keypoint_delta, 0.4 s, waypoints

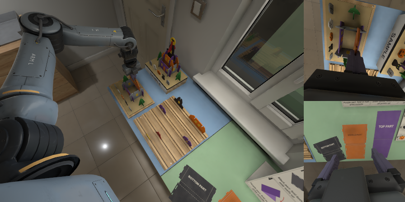R 415 583 -205, 0 100 0, 68 0 -74, 94. L -117 667 509, -1 100 0, 83 1 55, 3. Base. Head 47 63. Camera 837, 0 89 46, 100 0 0

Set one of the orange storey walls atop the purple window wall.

R500500500 L500510500496501497504501502 B500500500
